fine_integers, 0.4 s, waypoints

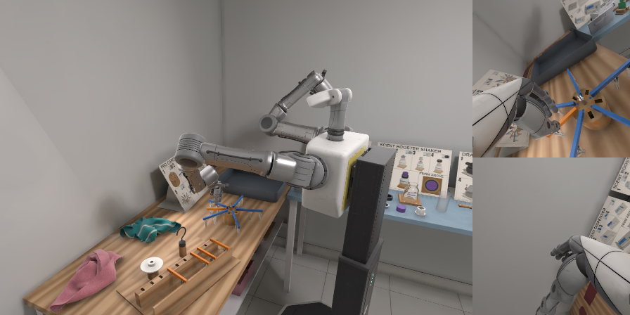R 440 -543 653, 95 -30 8, -24 -88 -42, 104, tips 9 -10 133, 25 112 135, 7 113 135, -11 113 131. L 584 122 124, 8 -3 -100, -45 89 -6, 15, tips 16 -35 134, 26 -66 136, 7 -66 135, -11 -44 71. Base. Camera -325 1138 893, 57 -74 -36, -79 -61 0
44046,-54268,65293,-19341,7433,-22348,10370,876,-1000,13306,2490,11227,13491,653,11269,13534,-1139,11310,13134,58397,12164,12396,-7187,29850,-659,1500,1596,-3494,13439,2584,-6639,13562,695,-6589,13522,-1062,-4385,7107,0,0,0

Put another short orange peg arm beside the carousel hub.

44003,-53969,65414,-19350,7432,-22346,10370,877,-993,13308,2491,11222,13493,655,11266,13535,-1140,11305,13136,55204,20287,14160,2655,30929,-1041,1500,1581,-3504,13437,2586,-6699,13564,694,-6594,13519,-1065,-4409,7035,-2,-13,-7
